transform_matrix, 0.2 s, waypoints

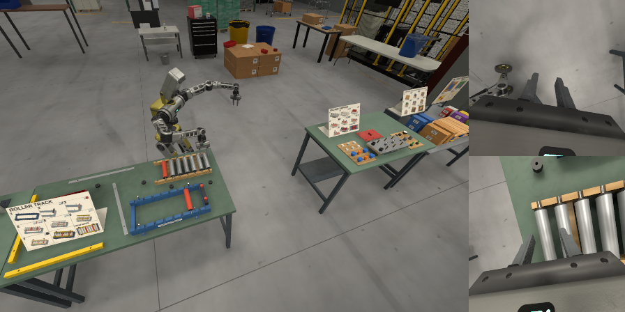R 457 -268 131, 21 -31 -93, -82 -57 1, 50. L 495 571 157, 1 0 -100, 100 -7 1, 34. Base. Camera 989 -1345 1314, -17 68 -71, 96 27 3
right matrix: 0.528 -0.823 0.208 0.457 -0.761 -0.568 -0.313 -0.268 0.376 0.007 -0.927 0.131; gripper: 0.050
left matrix: 0.074 0.997 0.007 0.495 0.997 -0.074 0.001 0.571 0.001 0.007 -1.000 0.157; gripper: 0.034
base: 0.000 0.000 0.000

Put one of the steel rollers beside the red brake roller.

right matrix: 0.529 -0.823 0.208 0.456 -0.762 -0.569 -0.309 -0.246 0.373 0.005 -0.928 0.117
left matrix: 0.074 0.997 0.007 0.495 0.997 -0.074 0.000 0.571 0.000 0.007 -1.000 0.157
